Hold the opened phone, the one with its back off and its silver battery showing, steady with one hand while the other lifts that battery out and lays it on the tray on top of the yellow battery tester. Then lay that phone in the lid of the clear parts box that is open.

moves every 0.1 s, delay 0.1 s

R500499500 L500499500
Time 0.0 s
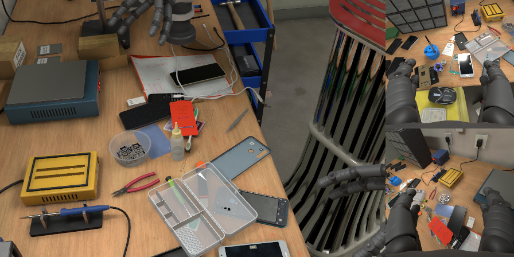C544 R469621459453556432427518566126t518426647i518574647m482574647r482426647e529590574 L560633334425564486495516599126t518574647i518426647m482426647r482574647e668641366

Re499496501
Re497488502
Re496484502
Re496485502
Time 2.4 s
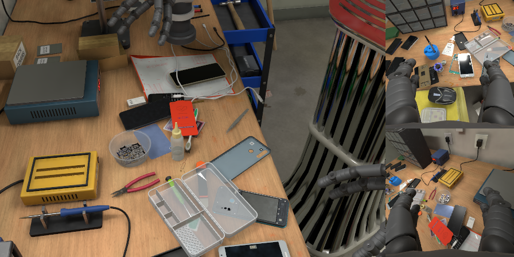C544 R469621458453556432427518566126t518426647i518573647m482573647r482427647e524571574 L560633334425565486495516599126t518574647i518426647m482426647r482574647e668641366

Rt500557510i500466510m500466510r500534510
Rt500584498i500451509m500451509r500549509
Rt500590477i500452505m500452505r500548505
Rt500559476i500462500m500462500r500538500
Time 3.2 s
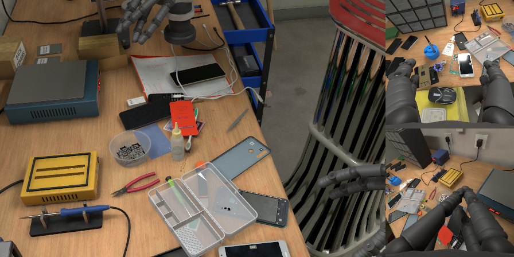C544 R469621458453556432427518566000t518522645i518531658m482510655r482490655e524571574 L560633334425564486495516599126t518574647i518426647m482426647r482574647e668641366

Rt485481503i500475462m500496464r500504464
Rt487479502i500484458m500502461r500498461
Rt493482502i500489465m500505468r500495468
Rt496491499i500502482
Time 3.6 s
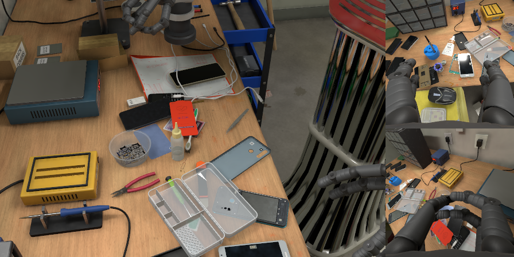C544 R469621458453556432427518566000t503501647i518509616m482508615r482492615e524571574 L560633334425564486495516599126t518574647i518426647m482426647r482574647e668641366

Rt497497499i500504494m500503496r500497496
Rt498500499i500503497m500502498r500498498
R502498499501500500500i500502498 L500499502500501501500t500497500i500503500m500503500r500497500
R507496492503500498500t500501500e493496493 L499500510501503502500t500494500i500506500m500506500r500494500
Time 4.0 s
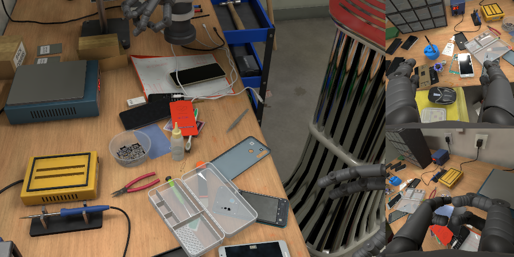C544 R469621458453556432427518566000t500499645i518512609m482511609r482489609e524571574 L560633334425564486495516599126t518573647i518427647m482427647r482573647e668641367

R513493483505499496500t500500501i500500499 L498501519502505504500t500491500i500509500m500509500r500491500
R519490474508497494500t500500501i500499499 L496501530504508506500t500490500i500510500m500510500r500490500
R525491468511496492500t500501500 L494500539506510507500t500491500i500510500m500510500r500490500
R529490463513494492500t500501501 L492498544507512506500t500493500i500511500m500511500r500490500
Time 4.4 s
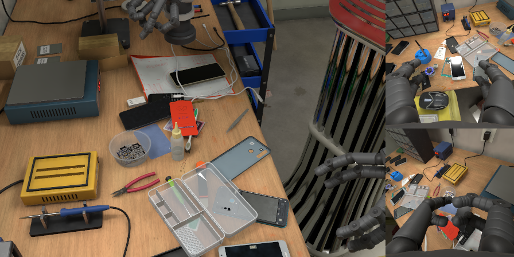C544 R476619448460567437426517565000t500500646i518512608m482511608r482489608e517569565 L558633347419559498505510599107t518561647i518439647m482439647r482561647e670643372

R532490461513493492500 L492498545507513506500t500494500i500511500m500511500r500489500
R534492461512492492500e474490454 L493501544507512506500t500495500i500509500m500509500r500491500
R535494463511491492500e477488451 L496504539506510506500t500494500i500504500m500504500r500496500
R535496464511490492500e481489451 L499506531504507506500t500495500e507505519
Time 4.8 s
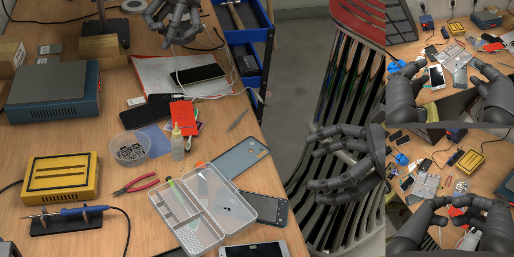C544 R491616432476581447421515559000t500500647i518511608m482511608r482489608e506566545 L555634366416551517521502598089t518554647i518449647m482449647r482551647e671646379

R536498463510489492500e484492451 L500505520503505504500t500495501i500514500m500514500r500486500
R536498464508489493500 L500502509t500502500i500502500m500502500r500498500
R537502465507489493500 Lt500500499
R537502464506490493500 Lt500499499
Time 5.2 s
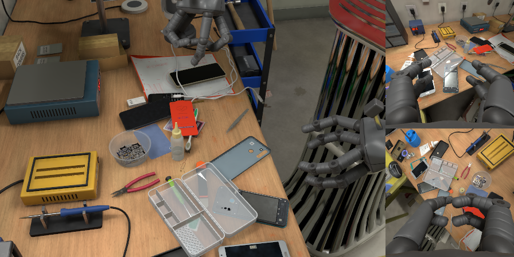C544 R507617417493589456414517548000t500500647i518511608m482511608r482489608e500563524 L555635371415547522525500597082t518552647i518454647m482454647r482546647e673647382

R538504463506491492500 L501498500t500497500
R537505464505492493500 Lt500498500
R535506465504493493500e503502453
R536507464504494493500
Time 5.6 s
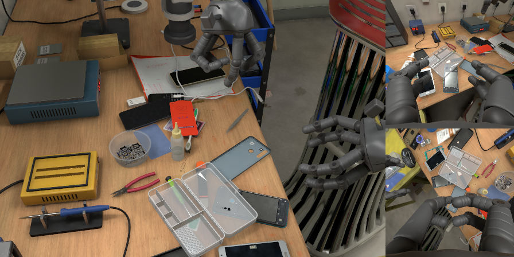C544 R523619402508593463411523539000t500500647i518511608m482511608r482489608e500564503 L555635371415547522525500597081t518549647i518452647m482452647r482549647e673646382

R536507463503496494500
R534509464503498494500
R533508463503499494500
R532508465503499495500
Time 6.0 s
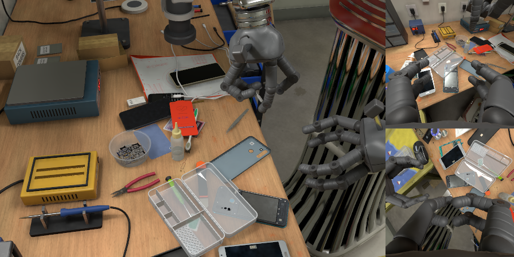C544 R537624386518593469411529536000t500500647i518511608m482511608r482489608e504567483 L555635371415547522525500597081t518549647i518452647m482452647r482549647e673646383

R528506468502500496500
R520504476501501497500
R514503484501501498500
R507501493
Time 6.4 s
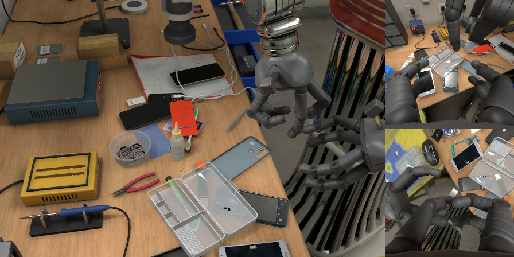C544 R546626376522593472413532537000t500500647i518511608m482511608r482489608e509569472 L555635371415547522525500597081t518549647i518452647m482452647r482549647e673646382

hold
hold
hold
hold
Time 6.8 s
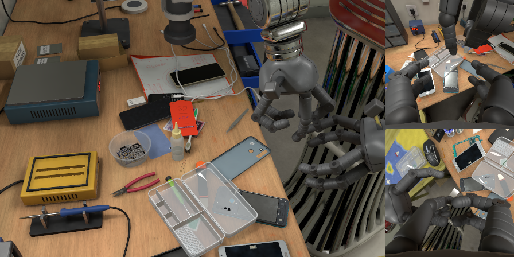C544 R547626375522593472413532538000t500500647i518511608m482511608r482489608e510569470 L555635371415547522525500597081t518549647i518452647m482452647r482549647e673646382

R500498500
R500497501 L501498501
hold
hold
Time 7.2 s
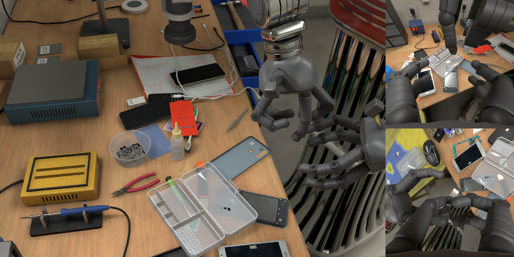C544 R547626375522593472413532538000t500500647i518511608m482511608r482489608e510569470 L555635371415547522525500597081t518549647i518452647m482452647r482549647e673646382

hold
hold
R501504500e499505499 L500504500e503504496
R501511500e499515499 L500511500e505509491
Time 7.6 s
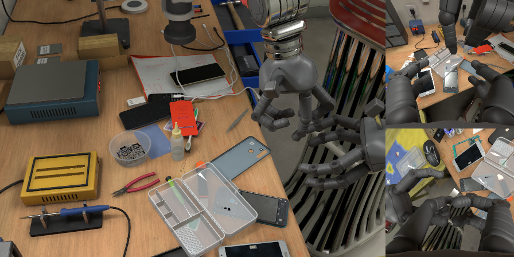C544 R547627375522593472413532538000t500500647i518511608m482511608r482489608e510570470 L555636371415547522525500597081t518549647i518452647m482452647r482549647e674646382

R501518500e498525499 L501518500e507514490
R500523500e498529499 L501522500e508516491
R500525501e497530499 L501525501e508516493
R500524501e497528499 L500524501501500500500e506517494
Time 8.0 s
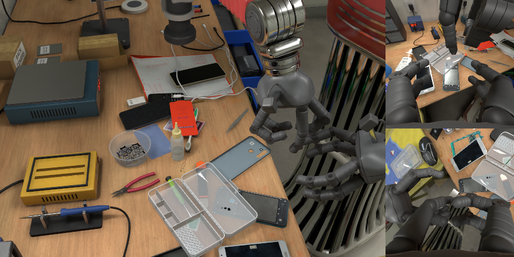C544 R547635375522593472413532538000t500500647i518511608m482511608r482489608e509578469 L555644371415547522525500597081t518549647i518452647m482452647r482549647e676651379

R500519500500500500500e497524499 L500520500e504517495
R501519500e497524498 L500519500e503517495
R501520500e497525498 L501519501e503518495
R501518500e497524499 L501518500e503517494
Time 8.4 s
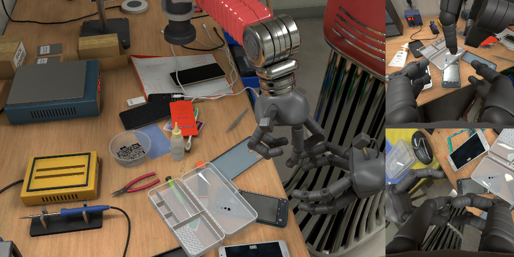C544 R547646375522593472413532538000t500500647i518511608m482511608r482489608e508592469 L555655371415547522525499597081t518549647i518452647m482452647r482549647e678660376

R500519501e496525499 L501519500e503517494
R500520501e496526499 L500520501e503518494
R500520500e496526498 L500520501e503518494
R501519500e496526498 L500520500e504517493
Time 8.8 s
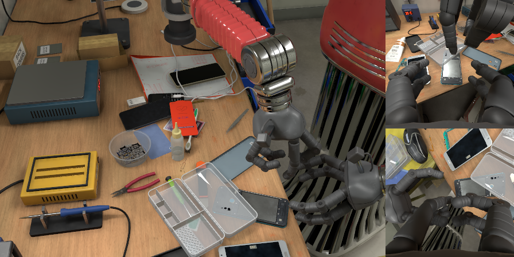C544 R547655375522593472413532538000t500500647i518511608m482511608r482489608e506603468 L555664371415547522525499597081t518549647i518452647m482452647r482549647e680668373

R501515500e496524498 L501515500e503515491
R501509501e496519498 L501509500e502513490
Re498509499 L500502500499500501500e502505492
L500499501
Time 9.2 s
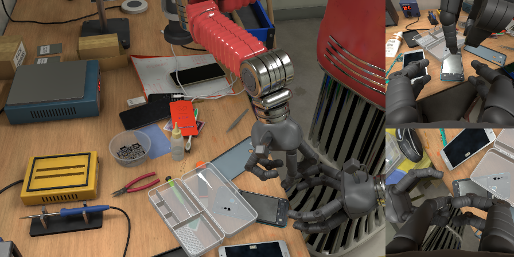C544 R547660375522593472413532538000t500500647i518511608m482511608r482489608e505611468 L555669371415547522525500597081t518549647i518452647m482452647r482549647e680672369

L501498501
hold
R500500500
L500501501
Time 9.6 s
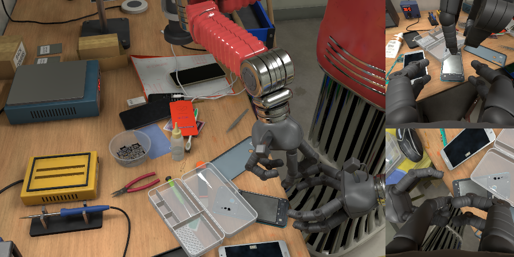C544 R547660375522593472413532538000t500500647i518511608m482511608r482489608e505610468 L555669371414547522525500597081t518549647i518452647m482452647r482549647e681672369

L498504502501500502500
L495510504502500505500
L491517506503501508500
L489521508503501510500
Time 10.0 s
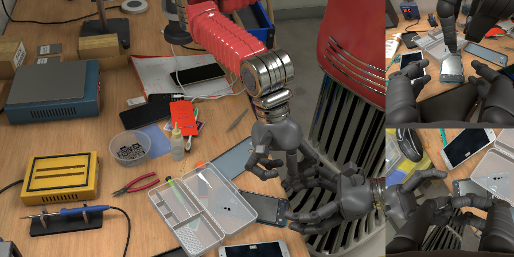C544 R547660375522593472413532538000t500500647i518511608m482511608r482489608e505610468 L553673372412540524526499597081t518549647i518452647m482452647r482549647e682673373

L491518507502501509500
L494511505501500506500
L497505502501500503500
hold
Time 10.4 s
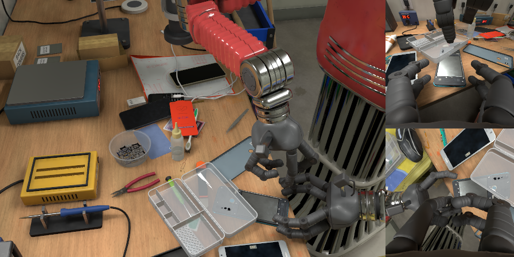C544 R547660375522593472413532538000t500500647i518511608m482511608r482489608e505610468 L549678375408531525526500596081t518549647i518452647m482452647r482549647e682675378

hold
L501499501
L501500501
L501502501
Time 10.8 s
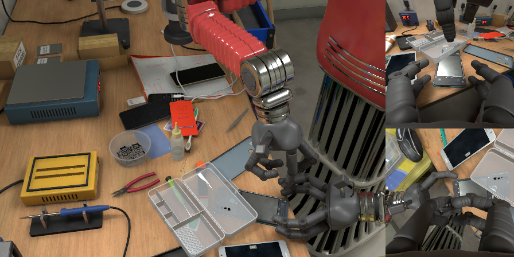C544 R547660375522593472413532538000t500500647i518511608m482511608r482489608e505610468 L550679375408531525526499596081t518549647i518452647m482452647r482549647e682675378

L500503500
L500504500
L500503500m500499500
L500499500
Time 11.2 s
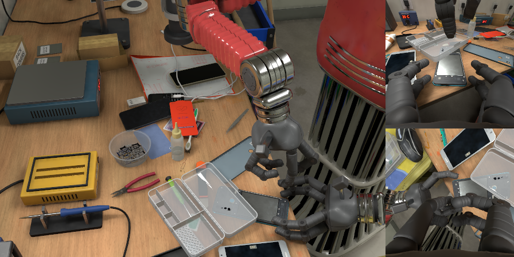C544 R547660375522593472413532538000t500500647i518511608m482511608r482489608e505610468 L549680375408531525526500596081t518549647i518452647m482452647r482549647e682675378

L501498500
hold
Lm500498500
L500499501
hold
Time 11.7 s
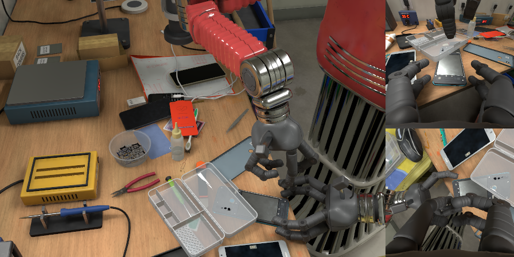C544 R547660375522593472413532538000t500500647i518511608m482511608r482489608e505610468 L549680375408531525526499596081t518549647i518452647m482451647r482549647e682675378

Lt500498500i500501500m500501500r500499500
Lt500495500i500504500m500504500r500495500
hold
Li500505500m500505500
Lt500498500i500505500m500505500r500495500
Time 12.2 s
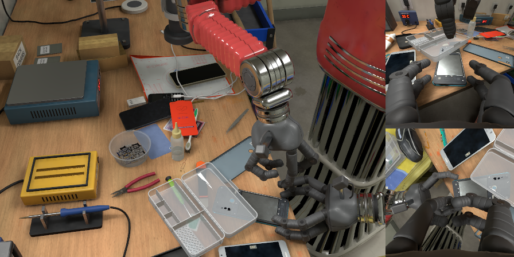C544 R547660375522593472413532538000t500500647i518511608m482511608r482489608e505610468 L549680375408531525526499596073t518544647i518455647m482453647r482545647e682675378

Lt500497500i500505500m500505500r500495500
Lt500496500m500505500r500500499
Lt500496500m500505500r500501500
Li500504500r500495500
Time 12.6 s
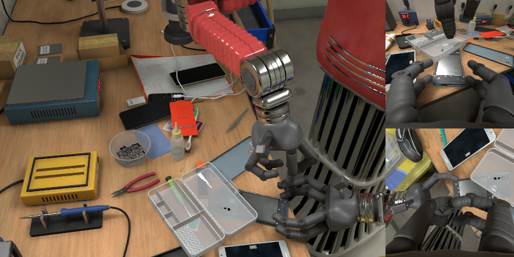C544 R547660375522593472413532538000t500500647i518511608m482511608r482489608e505610468 L549680375408531525526499596065t518541647i518460647m482456647r482543646e682675378

Lt500491499i500516498m500516498r500482498
Lt500483497i500526494m500527495r500471495
L501500500t500502500i500496500m500503500r500498500
Lm500504500r500498500
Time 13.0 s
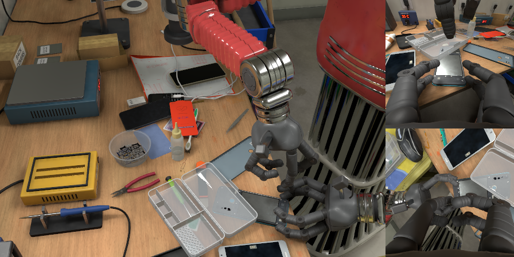C544 R547660375522593472413532538000t500500647i518511608m482511608r482489608e505610468 L549680375408531525527499596036t518529645i518477644m482458646r482541647e682675378

hold
Lm500505500
Lm500506500r500496500
Lr500495500
L504499500m500507500
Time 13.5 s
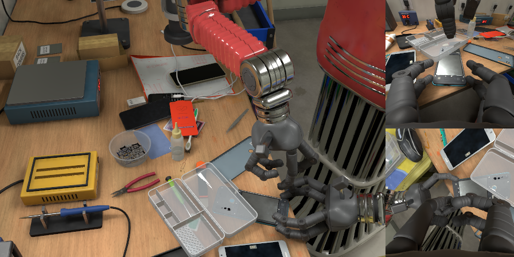C544 R547660375522593472413532538000t500500647i518511608m482511608r482489608e505610468 L549680374408531525526500596063t518540646i518461647m482458647r482542647e682675378

L508499499r500494500
L511500497500503500500m500508499
L511500496500508500500r500493499
L509500495500513500500m500508499r500492499
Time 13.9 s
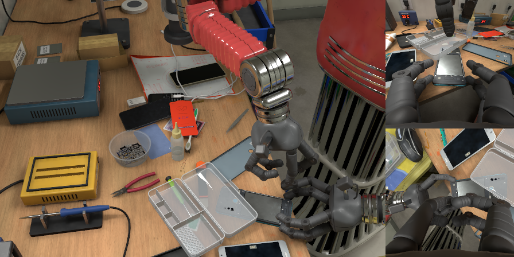C544 R547660375522593472413532538000t500500647i518511608m482511608r482489608e505610468 L553680374409531528529500596063t518540646i518461647m482458647r482543647e686671374

L507499495500517500500m500508499r500491499
L505499496500518500500m500509499
L502499497500518500500r500490499
L501499497500515500500m500509500
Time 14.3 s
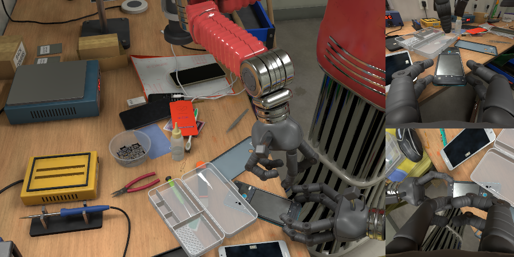C544 R547660375522593472413532538000t500500647i518511608m482511608r482489608e505610468 L555680373417531546548500588063t518540646i518461647m482459646r482543647e684668364

L500499498500511500500m500510500r500489499
L500499500500506499500r500488499
hold
Lm500511499r500487498
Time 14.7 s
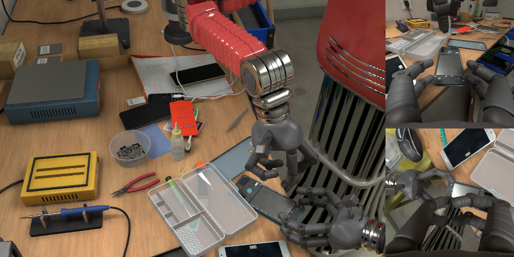C544 R547660375522593472413532538000t500500647i518511608m482511608r482489608e505610468 L555680372425531559562499579063t518540646i518461647m482458647r482542647e678667359

hold
L500500500m500512499
L500503500r500487498
L500506500m500513499r500486498
L501507500500500500500
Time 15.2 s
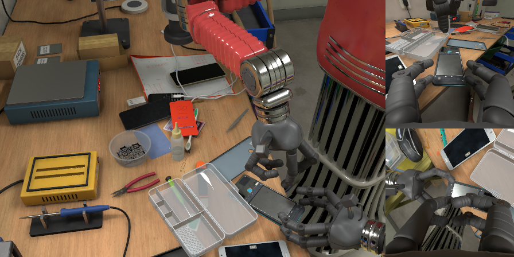C544 R547660375522593472413532538000t500500647i518511608m482511608r482489608e505610468 L555680372425531559562500579063t518540646i518461647m482459646r482542646e678667359

L501508500m500513499
Lr500484498
Lm500514499
hold
Lr500483498
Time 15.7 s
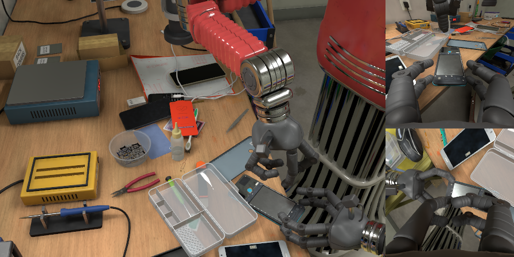C544 R547660375522593472413532538000t500500647i518511608m482511608r482489608e505610468 L555680372425530559562501579063t518540646i518461647m482459646r482542646e678667359

L500508500
R501502499500502499500 Lm500515499r500482498
R502506499499504499500
R504513499499509498500 Lr500481498
R506518499499512497500 Lm500516499
R508523498498515495500 L500507500r500480498
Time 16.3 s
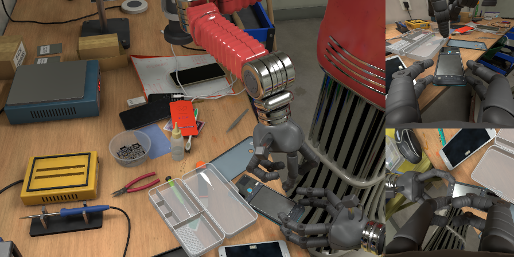C544 R549664375522593469418534545000t500500647i518511608m482511608r482489608e505614469 L555680372425530559562501579063t518540646i518461647m482459646r482542646e678667359

R509525498498517495500
R509524499498516496500 Lr500479498
R507520499498513497500 Lm500517499
R505516499498509497500 Lr500478498
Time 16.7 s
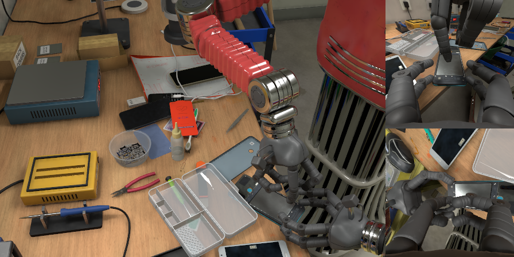C544 R552674374520590462432541561000t500500647i518511608m482511608r482489608e506622471 L555680372425530559562501579063t518540646i518461647m482459646r482542646e678667359

R503514499499506498500 Lr500478498
R501512499 Lm500518499
R500509500500501500500 Lr500477497
R500505500
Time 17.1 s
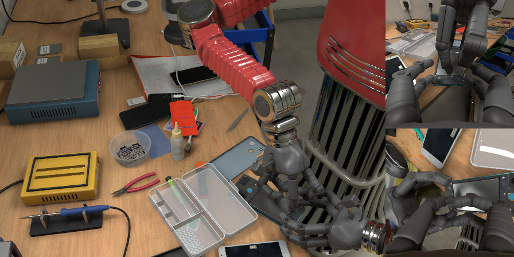C544 R554679374519589459438543565000t500500647i518511608m482511608r482489608e506625471 L555680372425530559562501579063t518540646i518461647m482459647r482542647e678667359

Lr500476497
Lm500519498
Lr500476496
Lr500475496
hold
R499500499 Lm500520497
Lr500474496
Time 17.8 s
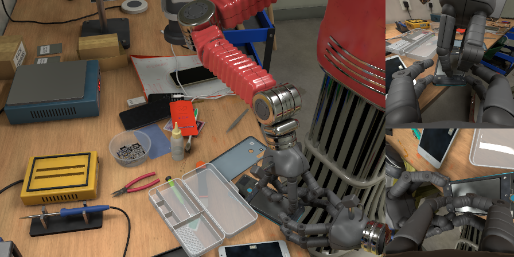C544 R554681374519589459438543565000t500500647i518511608m482511608r482489608e507626472 L555680372425530559562501579063t518540646i518461647m482459647r482542647e678667359

Lr500474495
Lm500521497
Lr500473495
hold
R500502499
R500507499 Lm500522497
R499510500 Lr500472494
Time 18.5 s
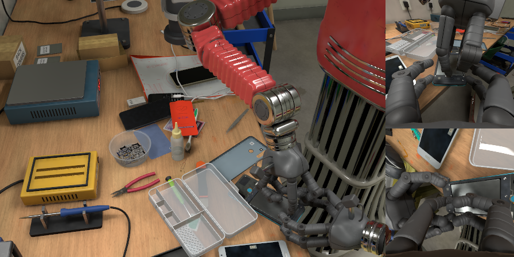C544 R553681373519589459438543565000t500501647i518511608m482511608r482489608e507626471 L555680372425530559562501579063t518540646i518461647m482459647r482541647e678667359

L500507500m500523496
R498508502t501499500
R497507502 L500508500
R497507502 Lm500524496r500472494
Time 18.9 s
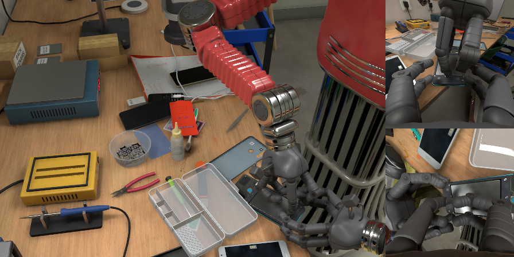C544 R553681374519589458438544565000t500498647i518511608m482511608r482489608e507627472 L555680372425530559562501579063t518540646i518461647m482458647r482541646e678667359

R497506502
R496505502 Lm500525496
R496505502
R496506502t501505499 Lm500526495r500472494
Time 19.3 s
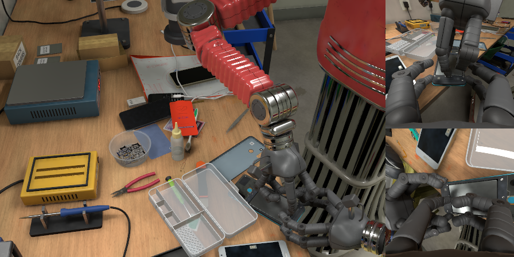C544 R552682374519589458438544565000t500495648i518511608m482511608r482489608e506627473 L555680372425530559562501579063t518540646i518461647m482458647r482540646e679667359

R496506502
R495506503t502507499 Lm500527495
R494506503t502508498
R493506503t502510497 Lm500528495r500471494
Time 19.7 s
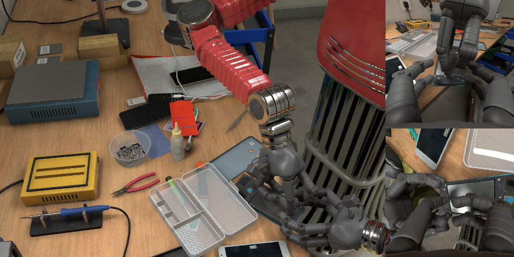C544 R552682375519589458438544564003t499492649i518511608m482511608r482489608e506627474 L555680372425530559562501579063t518540646i518461647m482458646r482540646e678667359

R493506504t502512496
R494506504t502513496
R494506504t502514495 Lm500529495
R494504503t502515494
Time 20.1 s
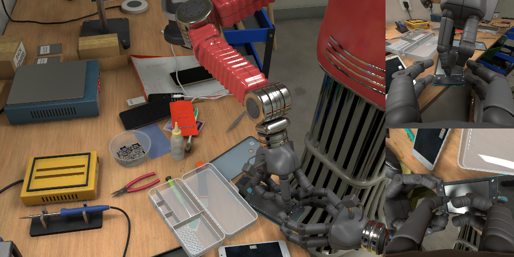C544 R550682376520589458438544565002t500493650i518511608m482511608r482489608e505627476 L555680372425530559562501579063t518540646i518461647m482458646r482540646e678667359

Rt502516494
Rt502517493 Lm500530494
Rt502518493 Lr500470494
Rt502519492
R495504503503501502500t502520491 Lm500531494
R494504503505501505500t502521490
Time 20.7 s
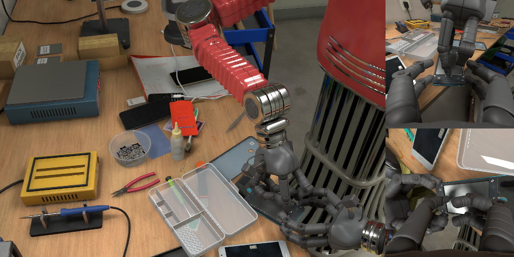C544 R550682376520589458438544564003t500493650i518511608m482511608r482489608e505627476 L555680372425530559562501579063t518540646i518461647m482458646r482540646e678667359

R493503503506501506500t502522490
R492504504506501507500t502523489 Lm500532493
R492504505506501507500t502524488
R492504505506501506500t502525488 Lm500533493r500469493
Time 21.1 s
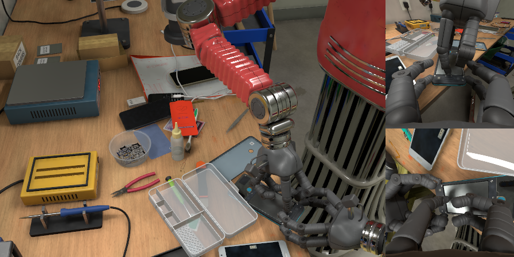C544 R550682376513592463435537567004t499492650i518511608m482511608r482489608e506624472 L555680373425530559562501579063t518540646i518461647m482458646r482540646e678667359

Rt502526487
R492504505t503527487
R492502505t503528486 Lm500534493
R492499505t503529485
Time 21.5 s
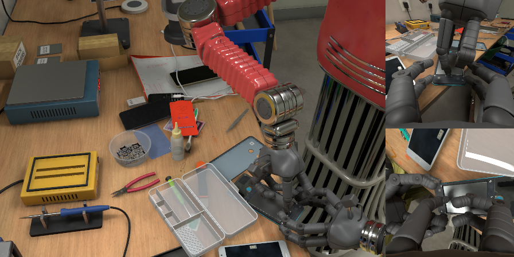C544 R550682377511593465434533567004t499491650i518511608m482511608r482489608e506623470 L555680373425529559562501578063t518540646i518461647m482458647r482540646e678668359

R492496505t503530484 Lm500535492
R492494505t503531483
R492493504t503532482 Lr500468493
R492492504t503533481
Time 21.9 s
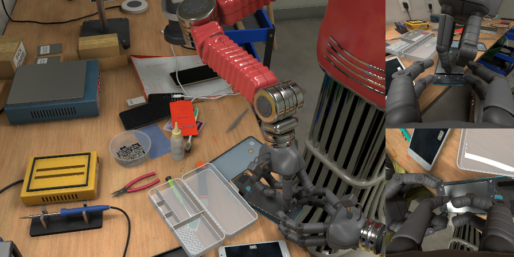C544 R549680377511593466434532568003t500492650i518511608m482511608r482489608e506622470 L555680373425529559562501578063t518540646i518461647m482459647r482541647e678668360

R492493504t503533480 Lm500535491
Rt504533480
Rt504533480 Lm500536490r500467492
hold
